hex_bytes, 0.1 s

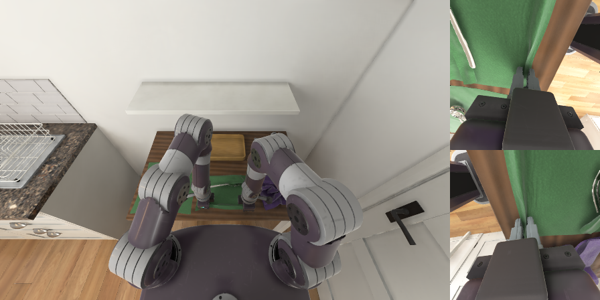R 105 824 281, 0 100 0, -1 0 100, 12. L -96 825 291, 0 100 -1, -1 -1 -100, 12. Base. Head 0 52. Camera 838, 0 79 61, 100 0 0

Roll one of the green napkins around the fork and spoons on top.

7FF80E8007EE800800E558017F3800800800800E81800800800800800
